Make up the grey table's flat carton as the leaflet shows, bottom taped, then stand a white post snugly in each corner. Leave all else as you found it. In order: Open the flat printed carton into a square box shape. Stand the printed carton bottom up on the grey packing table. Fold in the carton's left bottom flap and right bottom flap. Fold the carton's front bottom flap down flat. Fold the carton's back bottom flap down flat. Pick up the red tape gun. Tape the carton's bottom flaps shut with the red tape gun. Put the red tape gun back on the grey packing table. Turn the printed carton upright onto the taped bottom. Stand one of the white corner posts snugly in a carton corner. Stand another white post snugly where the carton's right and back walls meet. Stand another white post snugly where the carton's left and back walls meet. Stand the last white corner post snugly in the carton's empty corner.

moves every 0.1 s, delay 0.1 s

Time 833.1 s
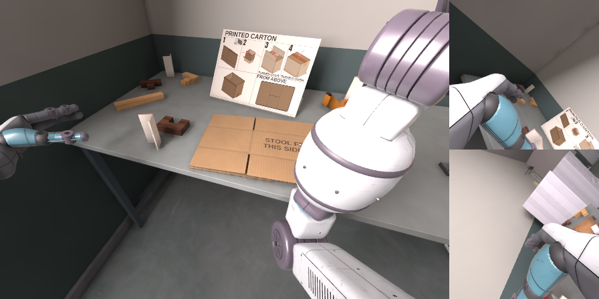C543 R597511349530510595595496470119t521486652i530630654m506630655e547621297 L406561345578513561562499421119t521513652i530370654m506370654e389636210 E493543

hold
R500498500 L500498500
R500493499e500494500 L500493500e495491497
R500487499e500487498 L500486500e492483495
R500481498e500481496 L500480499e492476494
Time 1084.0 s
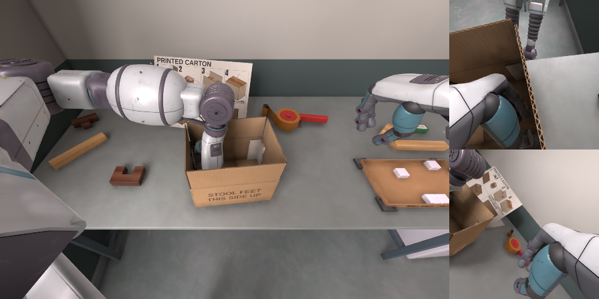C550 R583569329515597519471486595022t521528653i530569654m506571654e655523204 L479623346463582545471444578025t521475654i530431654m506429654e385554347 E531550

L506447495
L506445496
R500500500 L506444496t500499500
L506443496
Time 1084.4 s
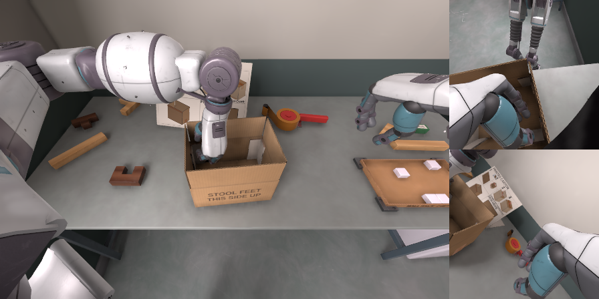C550 R583568329515597519471486595022t521528653i530569654m506571654e655523205 L481600344464582545471444578023t521473654i530431654m506429654e387547350 E531550

L505443496e512478508
L504456497e511481506
L502478499
hold
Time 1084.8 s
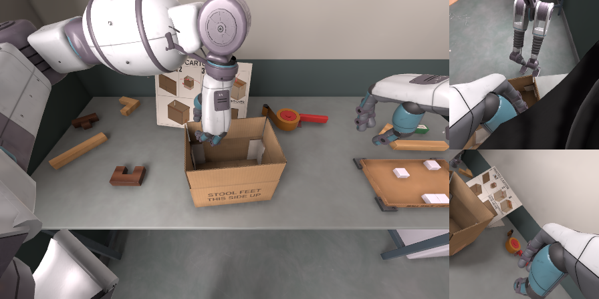C550 R583569329515597519471486595022t521528653i530569654m506571654e655523205 L483580343464582545471444578023t521473654i530431654m506429654e391539353 E531550

L499501501500500501500
hold
hold
L483496500t500492500i500489500m500491500
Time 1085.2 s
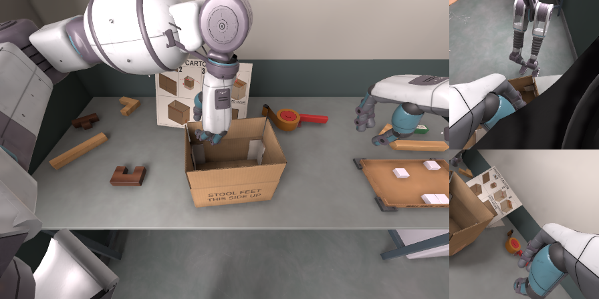C550 R583569329515597519471486595022t521528653i530569654m506571654e656523205 L483580342463581545471444578023t521473654i530431654m506429654e392539353 E531550

L466492500t500496500i500485500m500487500
L456490500t500501500i500484500m500486500
L456491500t500508500i500487500m500488500
L457491500t500510500i500489500m500489500
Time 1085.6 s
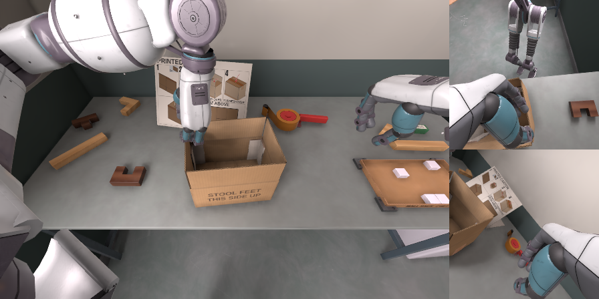C550 R583569329515597519470486595022t521528653i530569654m506571654e656523205 L470577343463581545471444578035t521470654i530415654m506415654e380538347 E531550

L458490501t500511500i500489500m500489500
L458490501
L458491501
L457491500
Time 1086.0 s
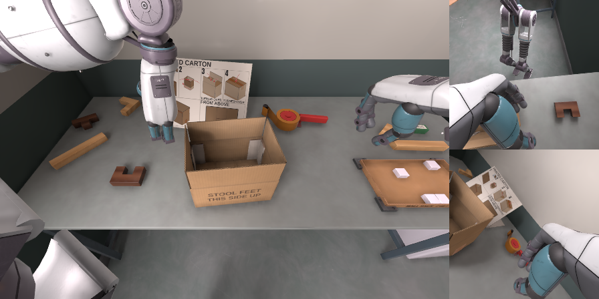C550 R583569329515597519470486595022t521528653i530569654m506571654e655523205 L452573343463581545471444578059t521481654i530402654m506402654e362534332 E531550

L460491500
L475494500
hold
L501500501
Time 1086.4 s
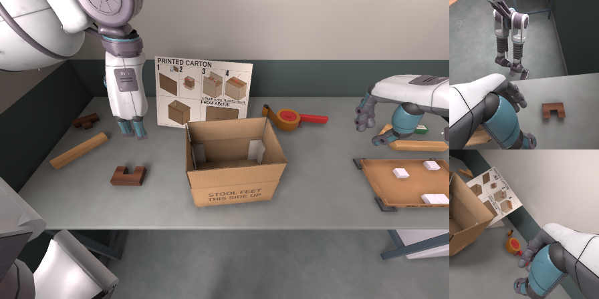C550 R583569329515597519470486595022t521528653i530569654m506571654e656523205 L439570343463581545471444578060t521482654i530402654m506402654e350532318 E531550

hold
hold
hold
hold
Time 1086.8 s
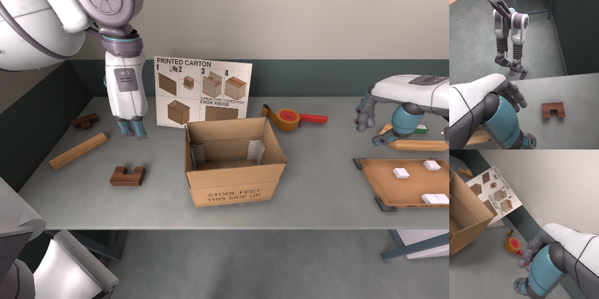C550 R583569329515597519471486595022t521528653i530569654m506571654e655523204 L439570343463581545472444578060t521482654i530402654m506402654e350531318 E531550

hold
hold
hold
hold
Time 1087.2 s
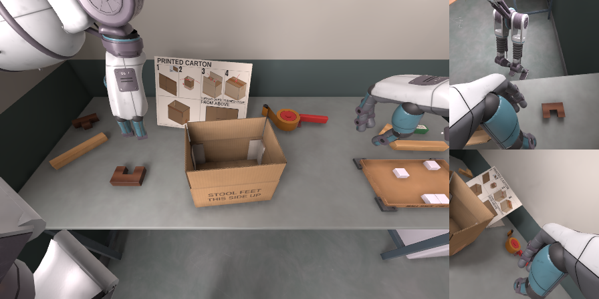C550 R583569329515597519471486595022t521528653i530569654m506571654e655523205 L439570343463581545472444578060t521482654i530402654m506402654e350531318 E531550

hold
hold
hold
hold
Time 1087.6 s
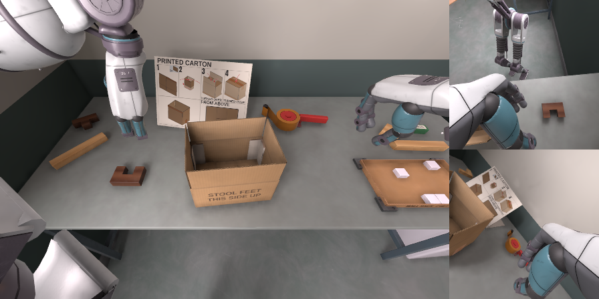C550 R583569329515597519471486595022t521528653i530569654m506571654e656523205 L439570343463581545472444578060t521482654i530402654m506402654e350532318 E531550

hold
hold
hold
hold
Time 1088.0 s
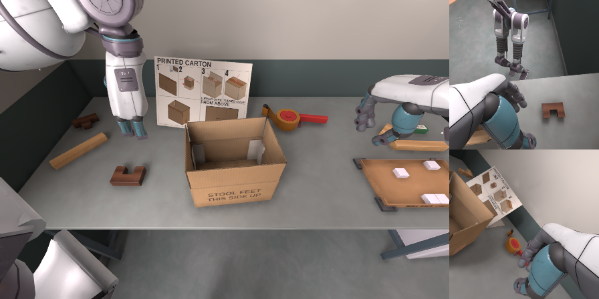C550 R583569329515597519471486595022t521528653i530569654m506571654e656523205 L439570343463581545472444578060t521482654i530402654m506402654e350531318 E531550

done
